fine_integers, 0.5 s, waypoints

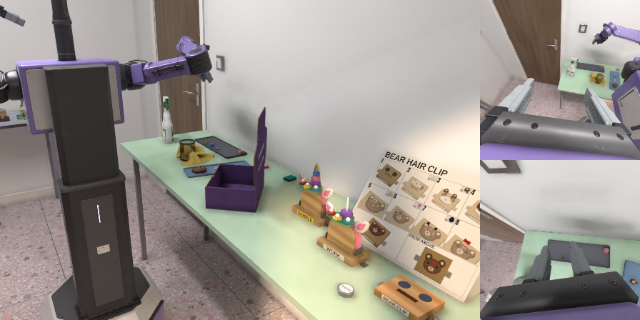R 236 -676 359, 17 -59 -79, -96 -28 -1, 36. L 437 111 638, 17 -87 -47, -98 -12 -15, 94. Base. Camera -1555 248 647, 80 -50 -34, -53 -85 0
23615,-67577,35914,21168,-15981,7342,3626,43741,11093,63783,16384,-15904,11327,9400,0,0,0

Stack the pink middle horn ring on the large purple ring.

15747,-70205,23461,14429,-21080,4976,3626,43767,11113,63764,16383,-15894,11324,9400,-7,0,-4
